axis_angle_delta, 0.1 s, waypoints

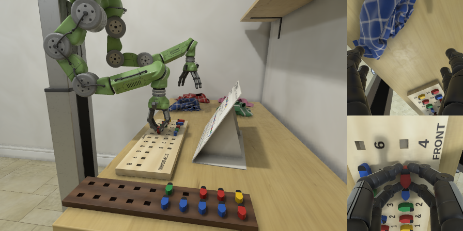R 348 -172 58, 0 0 -100, -99 17 0, 5, tips 18 -10 146, 18 11 146, -18 11 146, -18 -10 146. L 520 312 189, 0 0 -100, 73 -68 0, 126, tips 18 74 147, 18 -74 147, -18 -74 147, -18 74 147. Base. Camera 406 -1120 379, 1 96 -27, 100 0 1

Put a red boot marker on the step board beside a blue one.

right position: 0.1 -0.1 -0.4; gripper: 0.0; thumb: 0.0 0.7 -0.3; index: 0.1 -1.0 -0.4; middle: 0.1 -1.0 -0.4; ring: 0.1 0.9 -0.4
left position: 0.0 -0.1 0.0; rotation: 0.36 0.71 -0.61 0.6
base: 0.0 0.0 0.0
